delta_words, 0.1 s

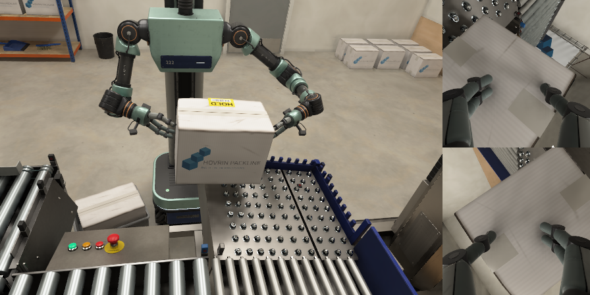R -142 648 921, 93 31 -19, -17 83 53, 74, tips 0 -42 145, 12 47 146, -12 50 146. L 233 677 964, -79 31 -52, 7 -81 -58, 80, tips 0 49 146, 12 -47 147, -12 -48 146. Camera 1613, 4 62 79, 100 -7 0

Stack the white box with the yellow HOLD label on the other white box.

R left 21 down 3 near 3 tipnear 1 cw 2 open 3t500495500i500500500m500497500 L left 41 up 10 near 4 tipaway 0 open 1t500505500i500500500m500510501
